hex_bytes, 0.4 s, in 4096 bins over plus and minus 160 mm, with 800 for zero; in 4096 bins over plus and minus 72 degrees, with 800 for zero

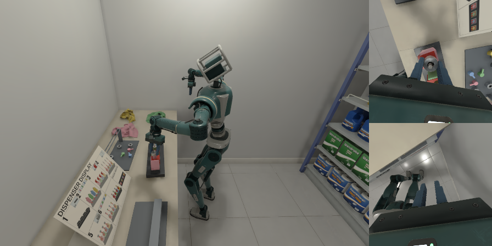R 81 602 1628, -1 100 0, 21 0 98, 22. L -162 705 844, -7 98 -19, -93 0 37, 32. Base. Camera 883, 2 50 87, 100 -4 0

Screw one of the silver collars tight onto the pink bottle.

800800800800800800CDD7EA7FB7FA800800800C2C800800800
